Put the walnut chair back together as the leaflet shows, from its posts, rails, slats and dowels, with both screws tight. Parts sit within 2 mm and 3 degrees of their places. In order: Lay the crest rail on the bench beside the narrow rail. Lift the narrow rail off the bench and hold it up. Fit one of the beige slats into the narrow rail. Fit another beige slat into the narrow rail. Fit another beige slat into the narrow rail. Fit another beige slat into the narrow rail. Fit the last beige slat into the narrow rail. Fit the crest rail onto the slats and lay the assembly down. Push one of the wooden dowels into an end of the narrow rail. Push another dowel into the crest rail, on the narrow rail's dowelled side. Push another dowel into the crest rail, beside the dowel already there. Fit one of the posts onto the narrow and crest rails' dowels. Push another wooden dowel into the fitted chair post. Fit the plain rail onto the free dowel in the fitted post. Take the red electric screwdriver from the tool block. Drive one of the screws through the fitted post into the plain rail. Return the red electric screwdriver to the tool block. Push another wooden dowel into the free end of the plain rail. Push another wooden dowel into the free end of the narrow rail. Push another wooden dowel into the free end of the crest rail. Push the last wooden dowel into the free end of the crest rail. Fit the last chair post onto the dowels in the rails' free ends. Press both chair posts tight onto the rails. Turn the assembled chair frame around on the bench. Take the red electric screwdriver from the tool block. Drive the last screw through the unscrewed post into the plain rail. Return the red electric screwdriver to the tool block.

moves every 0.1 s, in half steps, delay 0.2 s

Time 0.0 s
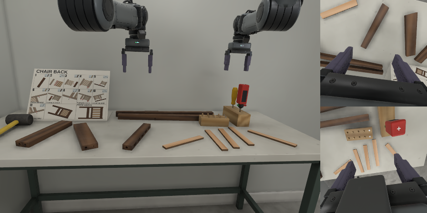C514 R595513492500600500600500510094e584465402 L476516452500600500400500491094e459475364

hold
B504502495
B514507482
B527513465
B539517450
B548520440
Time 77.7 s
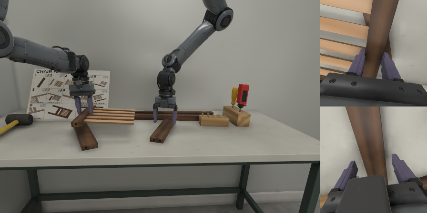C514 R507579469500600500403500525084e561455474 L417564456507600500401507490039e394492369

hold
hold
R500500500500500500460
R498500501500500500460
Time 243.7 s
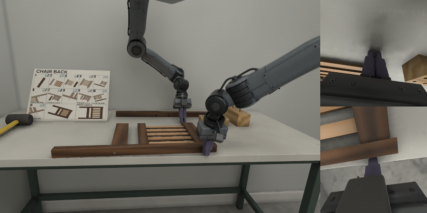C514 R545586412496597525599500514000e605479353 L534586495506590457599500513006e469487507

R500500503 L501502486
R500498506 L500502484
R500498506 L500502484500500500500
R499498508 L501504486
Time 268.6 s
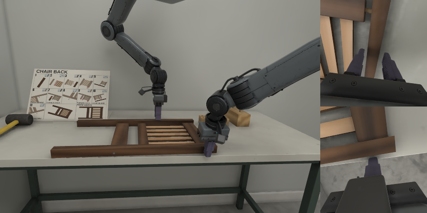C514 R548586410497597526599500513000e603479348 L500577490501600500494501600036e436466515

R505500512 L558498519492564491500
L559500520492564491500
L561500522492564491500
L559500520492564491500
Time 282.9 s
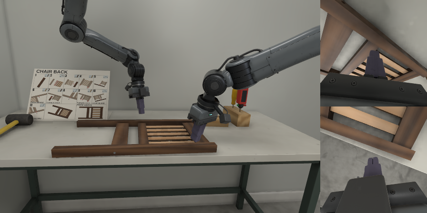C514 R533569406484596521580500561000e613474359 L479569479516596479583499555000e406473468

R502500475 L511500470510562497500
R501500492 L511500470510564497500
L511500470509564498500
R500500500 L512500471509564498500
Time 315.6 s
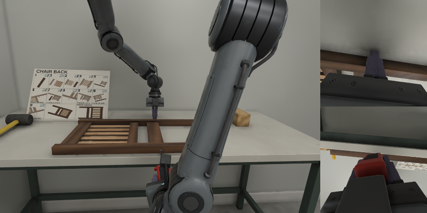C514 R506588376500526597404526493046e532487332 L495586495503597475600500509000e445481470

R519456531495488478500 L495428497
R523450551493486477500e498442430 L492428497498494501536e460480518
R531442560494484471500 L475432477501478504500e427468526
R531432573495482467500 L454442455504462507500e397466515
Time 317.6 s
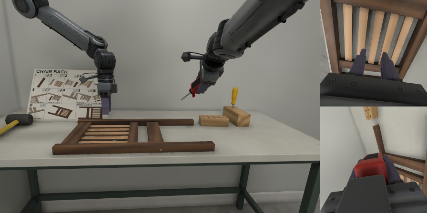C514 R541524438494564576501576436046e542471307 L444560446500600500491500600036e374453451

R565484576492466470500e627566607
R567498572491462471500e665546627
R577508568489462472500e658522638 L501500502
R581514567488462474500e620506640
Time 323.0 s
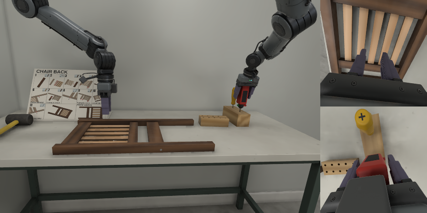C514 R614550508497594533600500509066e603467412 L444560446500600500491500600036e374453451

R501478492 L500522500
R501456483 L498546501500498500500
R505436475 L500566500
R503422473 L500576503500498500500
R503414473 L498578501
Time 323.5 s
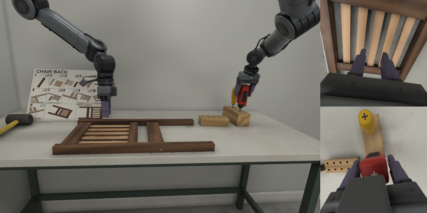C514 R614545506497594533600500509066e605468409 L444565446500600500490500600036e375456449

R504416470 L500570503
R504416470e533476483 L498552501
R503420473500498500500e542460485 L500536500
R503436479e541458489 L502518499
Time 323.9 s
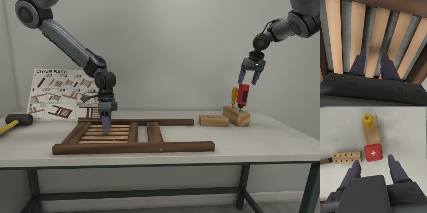C514 R615527500497594533600500509066e611466403 L443582447500600500489500599036e380464446

R501456483498500501500e530466492 L500506494
R499476490e516480497 L498500491
L499498493
R498500501
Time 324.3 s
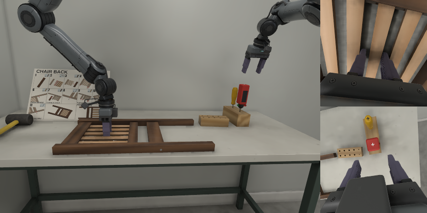C514 R616513495497594534600500510066e619459400 L444587446500600500489500599036e382467445

L500498500
L498488504
L499472508
L499448508
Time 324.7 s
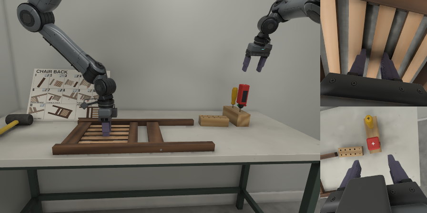C514 R615512494497594533600500510066e619458400 L444586445500600500490500599036e381467445

L500428506
L498418501
L500418500
L500434500
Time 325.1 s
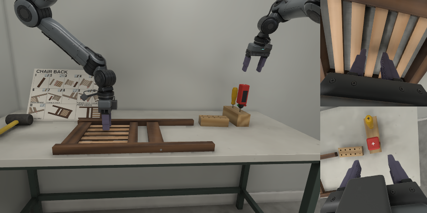C514 R615512494497594533600500510066e619458400 L443576447500600500489500599036e378461447

L500454500
L502476499
hold
hold
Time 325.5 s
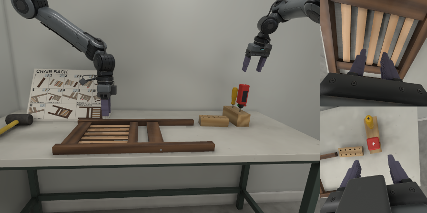C514 R615512494497594533600500510066e619458400 L443561447500600500490500599036e374454450

L500500500
hold
hold
hold
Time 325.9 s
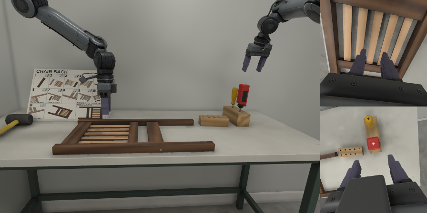C514 R615512494497594533600500510066e619458400 L443560447500600500489500599036e374453450

hold
hold
hold
hold
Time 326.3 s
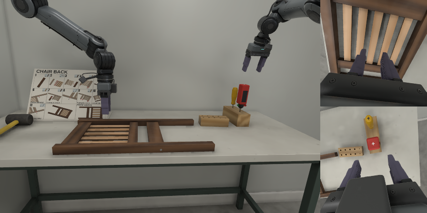C514 R615512494497594533600500510066e619458400 L443560447500600500489500599036e374453450

hold
hold
hold
hold
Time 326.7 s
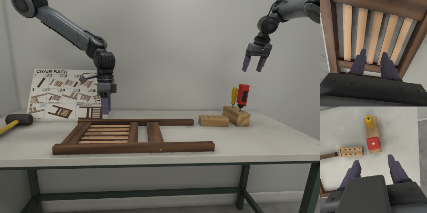C514 R615512494497594533600500510066e619458400 L443560447500600500489500599036e374453450

done
